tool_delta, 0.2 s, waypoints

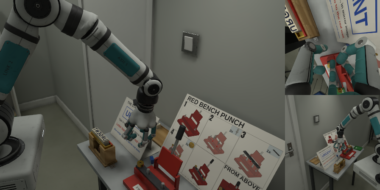R -5 560 741, -15 99 5, 81 15 -57, 34, tips 0 -35 147, 25 -8 108, 12 16 147, -12 16 147, -24 -8 107. Base. Camera 687, 1 44 90, 100 -2 0

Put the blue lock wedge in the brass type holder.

R518536499499497544501i500500500m500500500r500499501l500500500 B500500500
